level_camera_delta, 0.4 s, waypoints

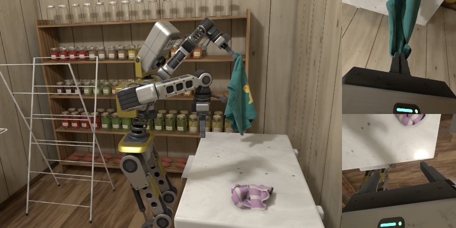R 113 422 1125, 0 100 0, -14 0 -99, 110. L 312 178 1494, 66 73 -16, 22 1 97, 3. Base. Camera 1535, -1 30 95, 100 4 0

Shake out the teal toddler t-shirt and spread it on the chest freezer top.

R500500500 L509424512500500496498 B500500500
